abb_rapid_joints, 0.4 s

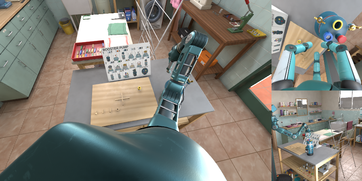R joints -7 52 90 26 -107 155, 603 113 317, 0 0 -100, -68 -74 0, 30, tips 0 -23 152, 20 11 152, -20 12 152. Torso joints 693. Base. Head 34 57. Camera 88 38 795, 45 31 -84, 56 -83 0
MoveAbsJ [-7.4,51.6,90.3,25.6,-107.2,155.3], vmax, fine, tool0;
g_MoveTo 29.7;
Set_thumb [0.0,-23.3,152.0];
Set_index [19.8,11.5,151.8];
Set_middle [-20.2,11.6,151.9];
Set_torso [693.5];
Set_base [0.0,0.0,0.0];
Set_head [34.3,57.2];

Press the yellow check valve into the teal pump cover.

MoveAbsJ [-14.9,44.9,90.3,27.5,-102.5,149.9], vmax, fine, tool0;
g_MoveTo 32.0;
Set_thumb [0.0,-24.4,152.3];
Set_index [20.6,11.7,152.1];
Set_middle [-21.2,12.1,152.7];
Set_base [-0.1,0.0,0.0];
